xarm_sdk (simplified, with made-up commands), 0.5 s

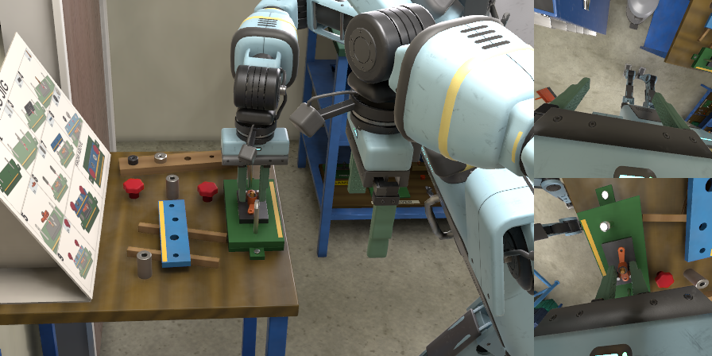R 373 -214 54, 0 0 -100, 100 1 0, 24. L 285 230 335, 0 0 -100, 0 -100 0, 110. Base. Camera 486 960 876, -10 -83 -56, -100 9 5
right.set_servo_cartesian([372.6, -213.6, 53.7, 179.8, 0.2, 90.4])
right.set_gripper_position(184)
left.set_servo_cartesian([284.6, 230.0, 335.2, 180.0, 0.0, 0.1])
left.set_gripper_position(850)
base.move(0.0, 0.0, 0.0)

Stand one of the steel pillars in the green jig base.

right.set_servo_cartesian([410.3, -181.8, 90.0, 179.7, 0.1, 69.7])
right.set_gripper_position(283)
left.set_servo_cartesian([284.6, 230.1, 335.2, 180.0, -0.1, 0.1])
